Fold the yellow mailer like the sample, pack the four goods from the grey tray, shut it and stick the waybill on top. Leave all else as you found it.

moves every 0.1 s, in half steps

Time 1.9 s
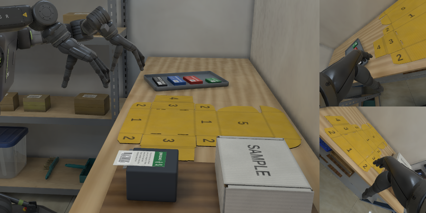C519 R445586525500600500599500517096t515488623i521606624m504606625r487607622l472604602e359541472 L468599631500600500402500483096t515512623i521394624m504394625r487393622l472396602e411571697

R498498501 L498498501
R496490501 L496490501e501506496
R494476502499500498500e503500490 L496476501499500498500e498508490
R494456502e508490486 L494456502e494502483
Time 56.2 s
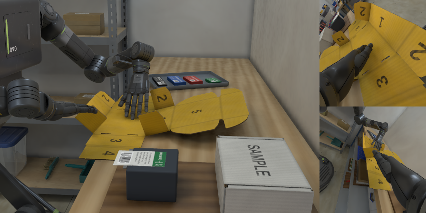C519 R437615497513595528539469587029t556604574i527641600m505654602r482645597l460623585e348586457 L478631595503600509515491599029t555396574i527356597m504347602r482355597l460377585e433608665

hold
hold
Lm500522519
R501504502500502500500
R476534505508508497500e452474492
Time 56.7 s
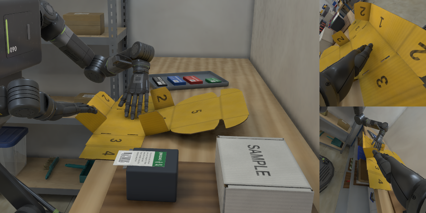C519 R436615497513595528539469586029t556604574i527641600m505653602r482645597l460623585e348586457 L478631596503600509515491598030t555396574i527356597m504347602r482355597l460377585e433608665

R445570507514516493500e414444487
R428598512521522488500e398444495 Lm500523519
R429608515524526485500
R442612521526528484500
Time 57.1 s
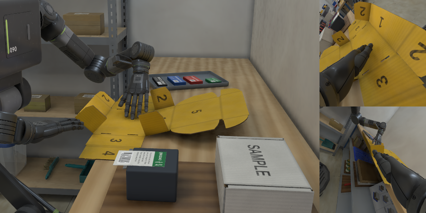C519 R425630499524590537547456577029t556604574i526641600m505653602r482645597l460623585e332579457 L478631595503600509515491599029t555396574i527356597m504347602r482355597l460377585e433608665

R460620532527530481500
R487618539527530480500e451622603
R526596537523524481500e493612592 Lm501522518
R561566527516518486500
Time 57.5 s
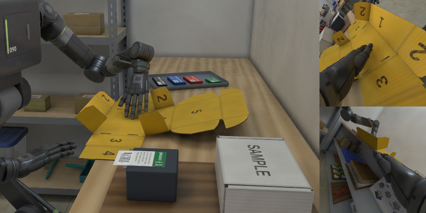C519 R422651506543578546553437557029t556604574i526641600m505653602r482645597l460623585e322599474 L477631595503600509514491599029t555396574i527356597m504347602r482355597l460377585e433608665

R590532514508512493500
R593506504 Lm502522519
R572466499497502503500
R542434498490496508500e527460445 Lm501522519
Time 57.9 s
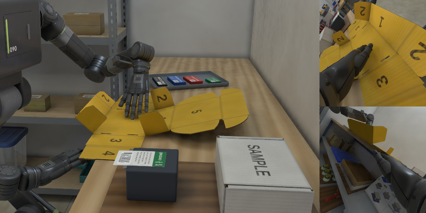C519 R438653507547575546554434552029t556604574i526641600m505653602r482645597l460623585e333608477 L478631596503600509514491599030t555396574i527356597m505346601r482355597l460377585e433608665

R519406499482488515500m500499501e521418413
R510396505474478522500
R514398514465466528500e566402414
R522406524460458532500i500503496m499502499e592428438
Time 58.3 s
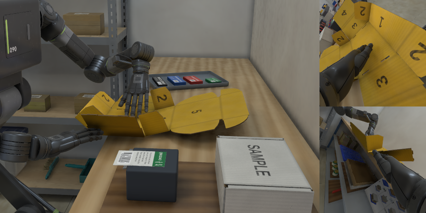C519 R440636508532587538553451569026t556604574i526640602m504651604r482645597l460623585e340591461 L478631596503600509514491599030t555396574i527356597m504346602r482355597l460377585e433608665

R532420535458454530500i501504495m500502499
R532436535460456525500i501504495m501503497
R504462499477476513500m502503497
R465484457495500504500
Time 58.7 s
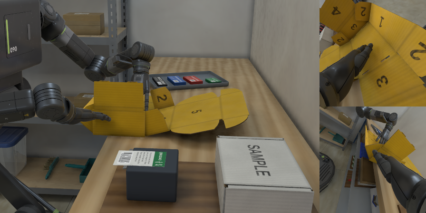C519 R443624512509597521538478590028t556604574i526641600m503651604r482645597l460623585e359586457 L478631596503600509514491599030t555396574i527356597m505346601r482355597l460377585e433608665

R420494440506520498500m502503496
R398484454507524495500m502504495 Lm499523519
R397460480501520497500m502503496 Lm499523519
R418440502494512502500m501504494
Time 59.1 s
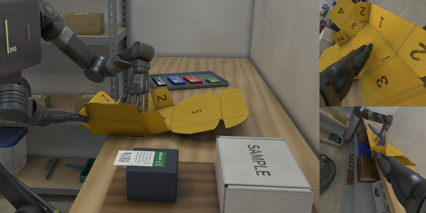C519 R426621502514597522549474583030t556604574i526642599m505655600r482645598l460623585e338565451 L478631595503600509514491599029t555396574i527356597m504347603r482355597l460377585e433608665

R467424525488500509500m499501499
R514418538483490513500m499498503e523546500
R547420540481486513500m499497504e567646508
R562432537479482512500
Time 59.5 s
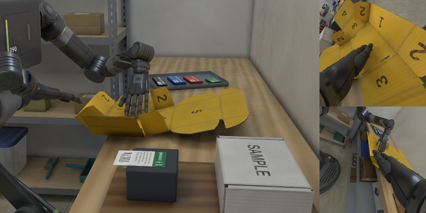C519 R424607508508599513547485587030t556604574i526642599m505655601r482645598l460623585e341563450 L478631596503600509514491599030t555396574i527356597m504347602r482355597l460377585e433608665

R574444539478480510500
R582454543478478510500 Lm501522519
R603478543477474508500
R628506542477468506500
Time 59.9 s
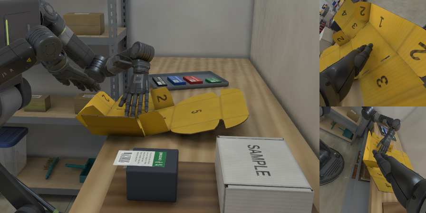C519 R438598515501600500535500594029t556604574i526642599m504654602r482645598l460623585e372581456 L478631596503600509514491598030t555396574i527356597m504346602r482355597l460377585e433608665

R646528544477462506500
R647538546477462506500
R621558551476470505500
R587580558477478502500
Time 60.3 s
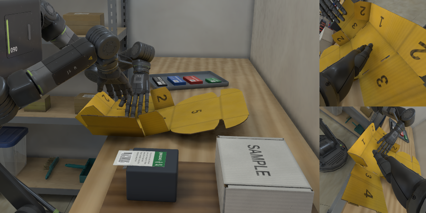C519 R464605523497599484513516598029t556604574i526642599m504654602r482645598l460623585e403581473 L478631596503600509515491599030t555396574i527356597m505346601r482355597l460377585e433608665

R548596557479488501500 Lm499523520
R524602547483494500500 L496516508
R506598528 L494478519516498503500
R500586511 L489432534511494502500m499524520
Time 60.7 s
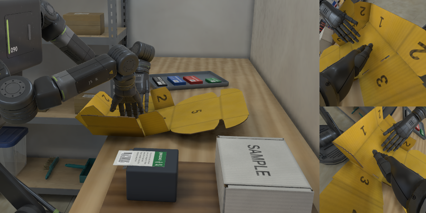C519 R471623532497596472507528596029t556604574i526642599m504654602r482645598l460623585e410586483 L478630596502600510515490598029t555396574i527356597m504349604r482355597l460377585e434607665

R498554501 L479402554503490501500
Rm499498502 L466396570494488500500m500505503e489466570
Ri500501498m498496505 L446430592485484501500m500486490
L430470611481482501500m500483487
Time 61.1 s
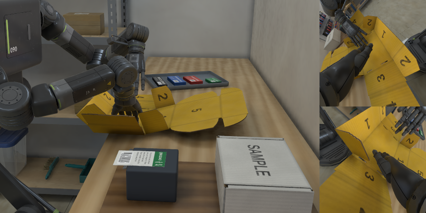C519 R471628532499597477508523597032t556604574i526643598m505659595r482645597l460623585e407589483 L472613608501600506507494600021t555396574i527356597m504364618r482355597l460377585e431602677

Rm499495507 L421500616479480501500m500486488
Ri500501498m498494508 L422506612479482501500m500492492e345498599
Ri501501497m498493509 L426508606479482501500m500494493e338506564
Ri501501497m498490511 L422512607479480501500e326520530
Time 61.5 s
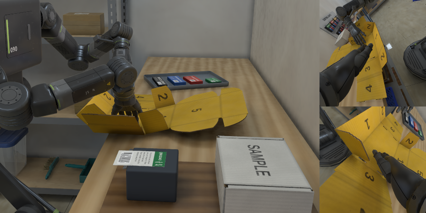C519 R471628532499598478508522597032t556604574i526643598m505658596r482645597l460623585e407589482 L457613629501600491495509599028t555396574i527356597m504349604r482355597l460377585e403602696

Ri501501496m498490512 L417520611479480501500
L414546597481480507500e324518486
R497516499i501501496m499490511 L418576573485482512500e344512470
Ri500500499m499489512 L429602543489484517500
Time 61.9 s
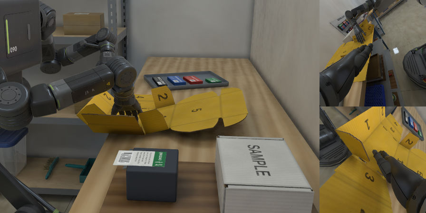C519 R471628532500598478508522597032t556604574i527643595m504657597r482645597l460623585e407589482 L441621646500598478482521596029t555396574i527356597m504347602r482355597l460377585e371606694

Ri500501501m500489512 L436612523492486520500
Rm500488513 L457584510
Ri500500502 L480542503501496508500
Rm500487514
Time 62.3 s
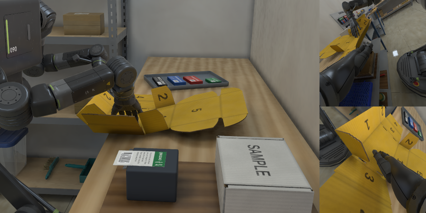C519 R471628532500598478508522597032t556604574i527645596m504656598r482645597l460623585e407589482 L431636649493596474474523594029t555396574i527356597m504347602r482355597l460377585e357607688

Ri500499501m500486514 L502500499
Ri500501499 L502500499500500500500
Ri500501499m499486515
Ri500499500
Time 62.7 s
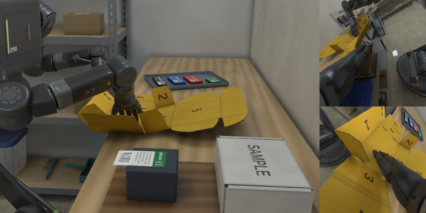C519 R471628533500598479508521597032t556604574i527645595m504655599r482645597l460623585e407589483 L431636649493596475473523594029t555396574i527356597m504347602r482355597l460377585e357607688

Ri500500499m499486514 L507496485499504504500
Ri500499500m499484515 L519490453498514513500
Rm500484516 L536474436502520523500
Ri500499501 L556452450504520528500
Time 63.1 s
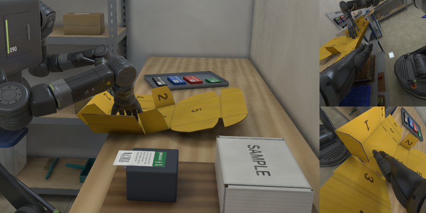C519 R471628533500598479508521597030t556604574i527644596m504655600r482645597l460623585e407589483 L434635642484596475479521595029t555396574i527356597m504347602r482355597l460377585e366608691

Rm500484516 L571434472507518530500
L578426480504518528500
Rm499483516 L572432469504520528500e654472507
L560442448505522526500e647468493
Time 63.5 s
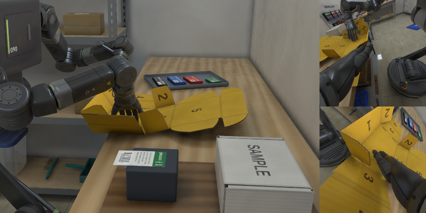C519 R471628533500598479507521597030t556604574i527643596m504654601r482645597l460623585e407589482 L446622638464591482488514598029t555396574i527356597m504347602r483356598l460377585e396604697

L541460432506522523500e626470484
Rm499483516 L514482422507518519500m501498498e590486473
L490502425506512517500
L471518434503506514500m501497498
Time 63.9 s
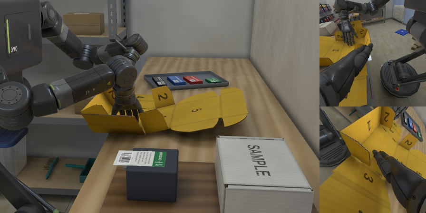C519 R471628533500598479507521598030t556604574i527643596m505654601r482645597l460623585e407589483 L450618625449586492498508600029t555396574i527356597m504348603r482355597l460377585e415601692

L466530447502502510500m501498498
Rm499482516 L463536456500500506500
L468532465500500506500
L482520479
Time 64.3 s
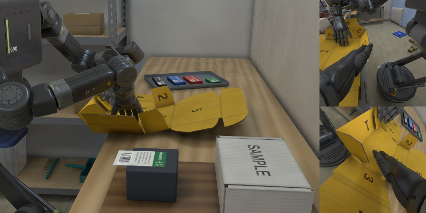C519 R471628533500598479507521598030t556604574i527643596m504654601r482645597l460623585e407589483 L443623616445583493499508600029t555396574i527356597m505348604r482355597l460377585e413605689

Rm499482516 L500496494499500498500
L520460503500498487500m500497496
L534426511499496475500
L535408521497494456500m500496495
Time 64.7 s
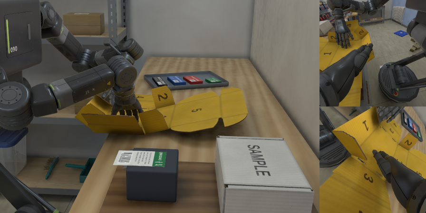C519 R471628533500598479507521598030t556604574i527643596m504654601r482645597l460623585e407589483 L445618616450586492498508600029t555396574i527356597m505348605r482355597l460377585e415603689

L539410524494488455500
L558426507488478474500
L580444481482470502500m500498497
Rm499482516 L600464459474466529500
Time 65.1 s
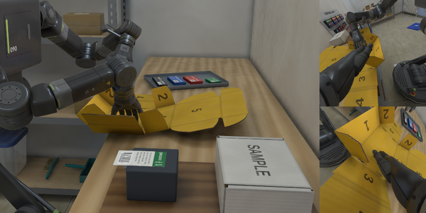C519 R471628533500598479507521598030t556604574i527643596m504653602r482645597l460623585e407589483 L456604618468593480487516598029t555396574i527356597m505347603r482355597l460377585e418599692

L605478449472466544500e558524432
L607486444470468552500m500498498
L605486442470468552500
Rm499482517 L603486443472466551500
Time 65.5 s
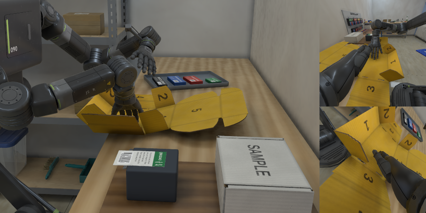C519 R471628533500598479507521598030t556604574i527643596m504653602r482645597l460623585e407589483 L475599607449574455461526588030t555396574i527356597m505347603r482355597l460377585e428603679

L587488451476470545500m500498497
L555494469484482527500
hold
Rm499482517
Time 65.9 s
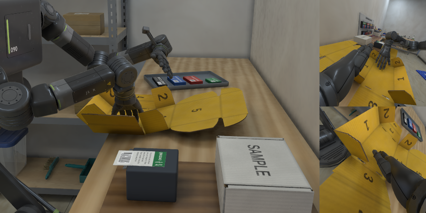C519 R471628533500598480507520598030t556604574i527643596m505654601r482645597l460623585e407589483 L487597601443556441444526579029t555396574i527356597m505347603r482355597l460377585e434604671

Lm500498498
Rm499481517
Lm500498497
Rm498481516
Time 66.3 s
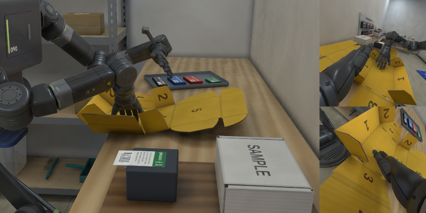C519 R471628533500598480507520598030t556604574i527643596m505654602r482645597l460623585e407589483 L486597601443557441444526579030t555396574i527356597m505346601r482355597l460377585e433604671

Rm498483515 Lm499500500
Rm498482516 Lm500501501
hold
Lm500501501
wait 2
R496508495472502506500 L516528496
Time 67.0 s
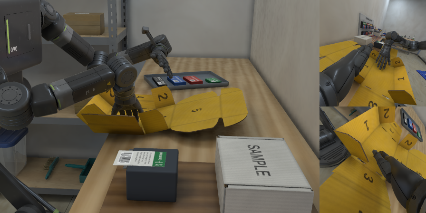C519 R471628533500598479507520598030t556604574i527643596m504654601r482645597l460623585e407589483 L486597601443557441444526579030t555396574i527356597m504346602r482355597l460377585e433604671

R496496499460504506500 L530556495
R495488504451504507500 L540576492
R495488504454504508500 L538576493
R496498499464504507500m498482516 L519568495
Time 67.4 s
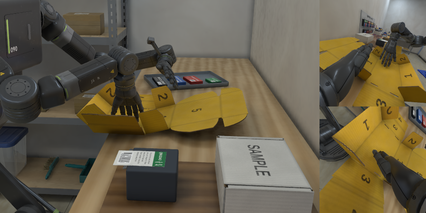C519 R471623534499593463508537593029t556604574i527643596m504653603r482645597l460623585e413585486 L493609600443556441444526579030t555396574i527356597m504347602r482355597l460377585e435605666

L496554499501500497500
L471532502502502487500
L458512502500504477500
Rm497484514 L459502504499506468500
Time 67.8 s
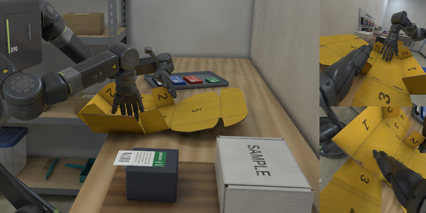C519 R471622535498591459508541591029t556604574i527643596m505652603r482645597l460623585e414584486 L489617600446561441447530579030t555396574i527356597m504347602r482355597l460377585e431608667

L463500503498508467500
L465504504496510465500
L467506502495510468500
L467510502495508468500
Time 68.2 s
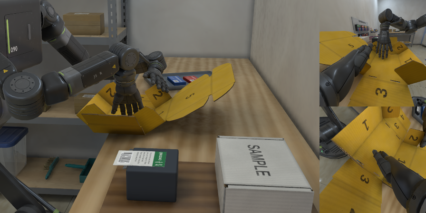C519 R471622535498591459508541591029t556604574i527643596m505652603r482645597l460623585e414584486 L483617601458570442460543581030t555396574i527356597m504347602r482355597l460376584e425611671

Rm497485514 L467514502495508468500
Rm497485513 L467516502493508470500l501502502
L466516500493508475500
Rm497485513 L466518500492508479500l501502503
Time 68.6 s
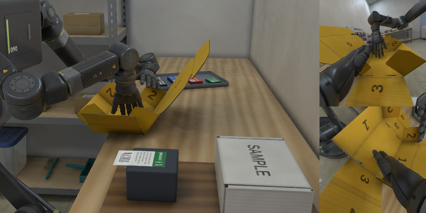C519 R471622535498591459508541591029t556604574i527643596m504653603r482645597l460623585e414584486 L478620602470575441473553581030t555396574i527356597m504347602r482355597l460377584e418614672

L467522502493508481500l501502503
Rm497486513 L467524503496508482500
L468524505498508488500
Rm498486513 L466516506501508508500
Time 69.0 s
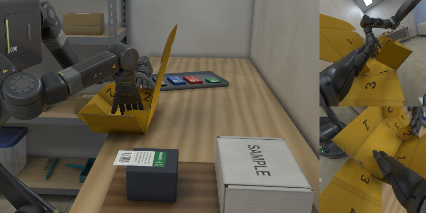C519 R471622535498591459508541591029t556604574i527643596m504653603r482645597l460623585e414584487 L472623603478576439484559579030t555396574i527356597m504347602r482355597l461376584e411617674

Rm498486513 L468508505500508528500l500503503
L478510504500504530500
R497510492m498486513 L491518499l498503504
R489472498491504505500 Ll497504504
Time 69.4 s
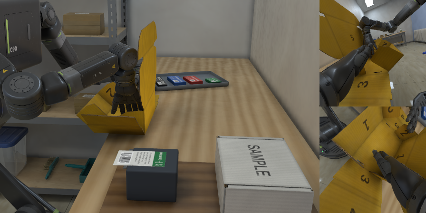C519 R470622535498591459508541591029t556604574i527643596m503653602r482645597l460623585e414584487 L467624604468572439480558579030t555396574i527356597m504347602r482355597l463374582e409617674

R480430503499506504500 L499516498
R467396510513508500500m501490509 Ll496506507
R452392515528508496500m502506495e482482464 Ll496506507
R430424513545510494500m502510491 Ll495506507
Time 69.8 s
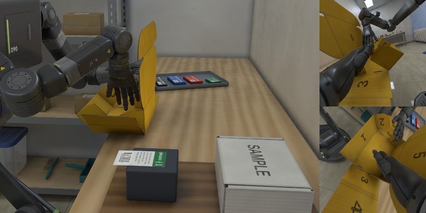C519 R465606537497594466512534593023t556604574i527643596m503641614r482645597l460623585e413581483 L467624604468572439481559579030t555396574i527356597m504347602r482355597l463373581e409617674

R412464511559512491500m502510491 Ll495508508
R395508521562514490500m501508492 Ll495508509
R388536537560514489500 L499512498l494508509
R385558557552514490500 Ll494510510
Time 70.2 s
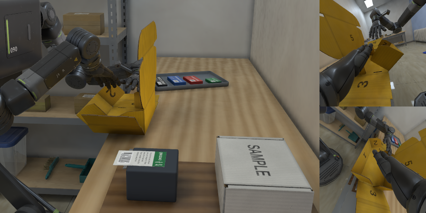C519 R447605542502600503521496598029t556604574i527643596m504653603r482645597l460623585e393592472 L467624603469572439481559579030t555396574i527356597m504347602r482355597l462375582e409617674

R386568567545514490500 Ll494510510
R388572571543514489500 Ll494510510
R392574572541514489500 Ll494509509
R401580573538516488500 Ll494510509
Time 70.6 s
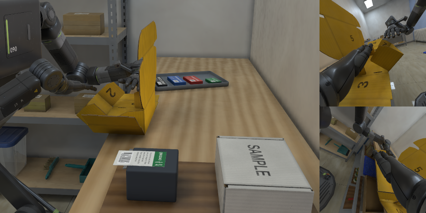C519 R426617556511594531528467590030t556604574i527643596m504653602r482645597l460623585e362605470 L467624604469572438482559579030t555396574i527356597m504347602r482355597l460376584e409617674

R414588574534520489500
R441596573528526490500e363536561 Ll495510509
R465602573522532490500
R482604573518536491500 Ll496509508
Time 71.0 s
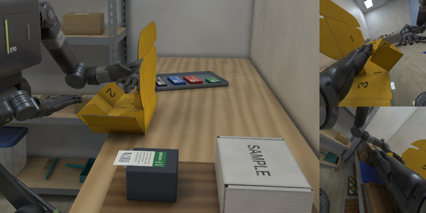C519 R413634570524586546538448576030t556604574i527643596m504653602r482645597l460623585e336611480 L467624603469573438482559579030t555396574i527356597m504347602r482355597l459378585e409617674

R485600569516534492500
R491568544511522494500
R498530518 Ll496509508
hold
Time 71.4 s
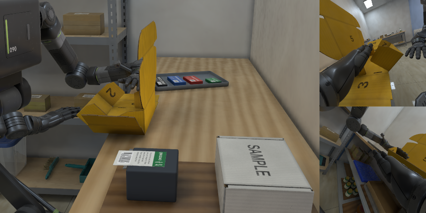C519 R411648580535581548548441565030t556604574i527643596m504653602r482645597l460623585e326615491 L467624604469573438482559579030t555396574i527356597m504347602r482355597l459378586e410617674

hold
Ll496508508
hold
Ll497508508
R502500499
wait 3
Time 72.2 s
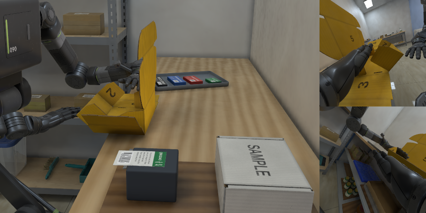C519 R411648580535581548547441565030t556604574i527643596m504653602r482645597l460623585e326615491 L467624604469573438482559579030t555396574i527356597m504347602r482355597l460377585e409617674

R525492506500506500500
R552486513499510503500
R570480521499514503500
R567480520499512503500e513538589
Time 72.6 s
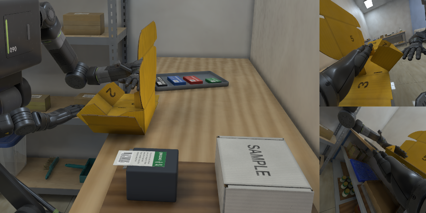C519 R420645582537581545552442563030t556604574i527643596m504653602r482645597l460623585e327620500 L467624604469573438482559579030t555396574i527356597m504347602r482355597l460377585e409617674

R547476513500508500500e509526565 Ll496510509
R527472503500504500500e506512534
R516470498
R518468498
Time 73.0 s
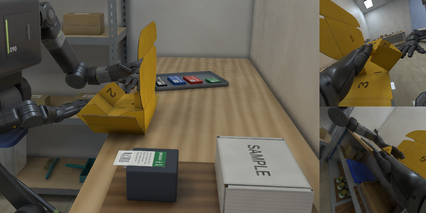C519 R426640583538582544554442561030t556604574i527643596m504653602r482645597l460623585e329624509 L467624604469573438482559579030t555396574i527356597m504347602r482355597l460378586e409617674

R523470498
R525470497 Ll496508508
R528472496501500497500
R532474495 L499518498506500511500l496508508
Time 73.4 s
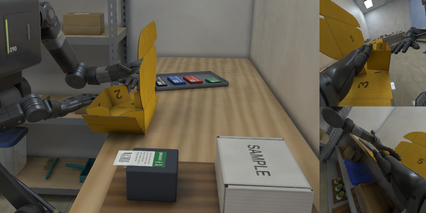C519 R430635583539581544553441561030t556604574i527643596m504653602r482645597l461622586e333625510 L467624604469573438482559579030t555396574i527356597m504347602r482355597l460376585e409617674

R536478493 L505520496506498500500l496509508
R537480495l499502498 L509522497506496487500l496508508
R526488497l498502498 L511524496505494479500l496508508
L513522495504494475500l496508507
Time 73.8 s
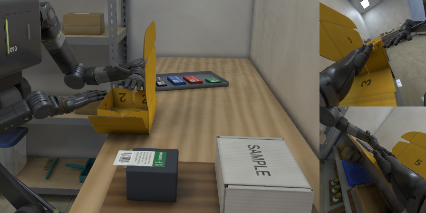C519 R435632582539581544553441561030t556604574i527643596m504653602r482645597l461623585e339627511 L469626603482577439489560579030t555396574i527356597m504347602r482355597l458378586e408617674

Rl498500500 L513520495503494473500l497509508
Rl498499501 L513518495503494473500l498507506
Rl499498501 L509514497503494484500l498506505
R499500496 Lt502500500l501504504
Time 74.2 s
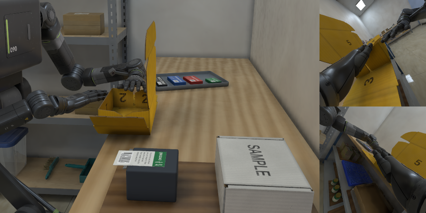C519 R435632582539581544553441561030t556604574i527643596m504653602r482645597l460622586e339627511 L472627603497579439497561579029t555396573i527356597m504347602r482355597l456383591e405619673

R482504481501498502500l499500499
R463508463501496502500l500502498 L503508497503500503500t499500502l502503502
R450510450e453468434 Lt499500502l500502501
R450508452500496500500l501500500e453464434 Lt499501502l501501501
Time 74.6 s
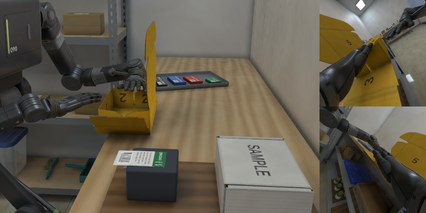C519 R428633576538581545552441562030t556604574i527643596m504653602r482645597l460623584e334623503 L472627603497579439496561579029t556396573i527356597m504347602r482355597l458384591e405619673

R467506467500496500500e469474456 Lt498501502l501497498
Re488486479 Lt500501502l502497498
Lt500501503l502498498
L502506499l503498499
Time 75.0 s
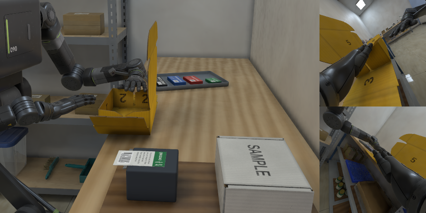C519 R425634573537581546551441563030t556604574i527643596m504653602r482645597l460623585e330620497 L472627603497579439496561579029t555396574i527356597m504347602r482355597l459380588e405619673

Ll503498498
Ll502498498
Ll502503503
Ll500499499
